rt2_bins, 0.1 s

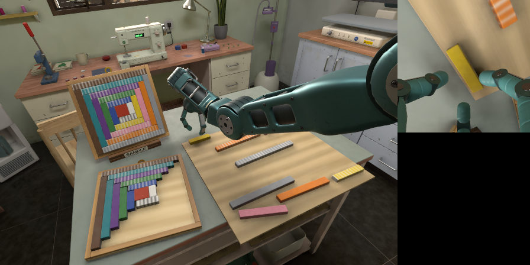R 640 -98 73, 0 0 -100, -23 97 0, 47, tips 0 -31 153, 27 16 153, -28 16 152. Base. Camera 73 330 583, 64 -48 -60, -64 -76 -7

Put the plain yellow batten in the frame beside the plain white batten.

0 128 128 128 128 128 128 174 128 128 128 128 128 128 128 128 128 128 128 128
